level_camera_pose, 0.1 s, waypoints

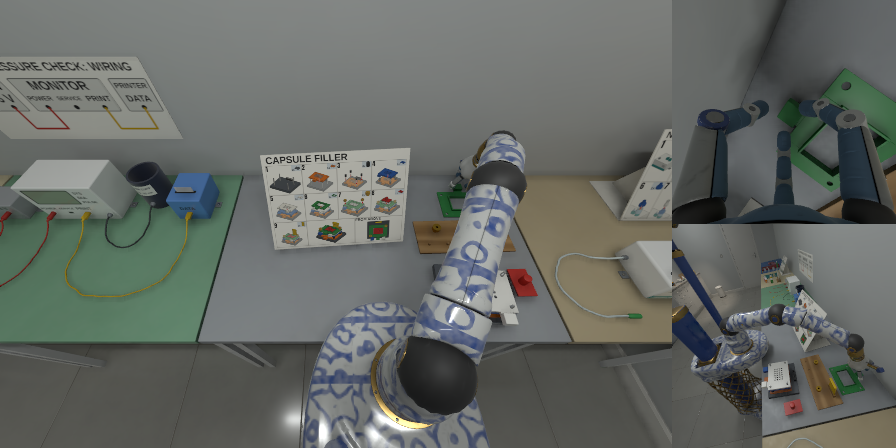R 460 709 688, 1 94 34, 1 34 -94, 41, tips 0 -29 147, 25 14 146, -25 14 147. Base. Head 0 55. Camera 749, 0 82 57, 100 0 0
R615677422501594534501534406041t500500500i500500500m500500500 B500500500 E500500

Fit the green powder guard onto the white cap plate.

R615681423500594533500533406040i501499500 E502498
